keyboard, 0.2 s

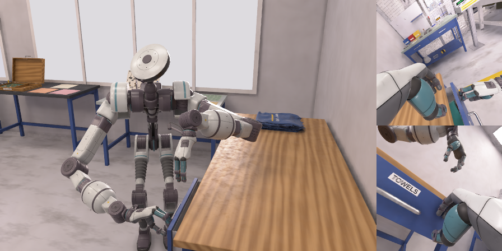R -102 894 1211, 75 57 -34, 52 -82 -25, 42, tips 21 26 153, 30 89 154, 6 89 154. L -29 639 1249, 0 100 0, 14 0 99, 43, tips 21 -26 153, 30 -89 154, 6 -89 155. Base. Camera 1587, 0 31 95, 100 0 0

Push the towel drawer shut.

R> d13 f1 s4 z2 L> x1
